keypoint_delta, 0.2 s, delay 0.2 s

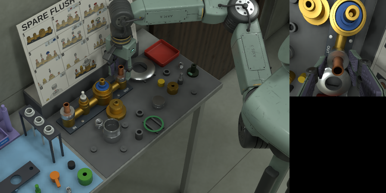R -36 1168 1101, 0 100 0, -84 0 54, 44. Camera 1246, 3 76 65, 100 -4 0

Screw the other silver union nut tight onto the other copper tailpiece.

R499499500488501501513501501
